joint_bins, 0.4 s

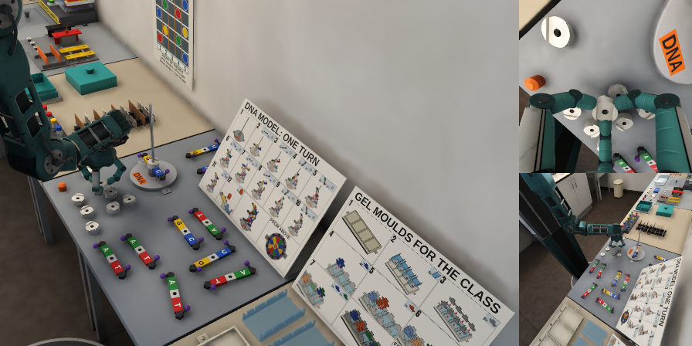R joints -32 3 80 40 -83 87, 307 223 37, 0 0 -100, 50 -87 0, 28, tips 0 -23 135, 19 11 136, -19 11 136. Torso joints 840. Base. Camera -36 -939 1016, 48 63 -61, 83 -56 8

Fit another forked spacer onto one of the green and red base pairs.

192 90 167 128 148 154 23 128 128 128 128 128 128 128 128 128 128 128 128 128
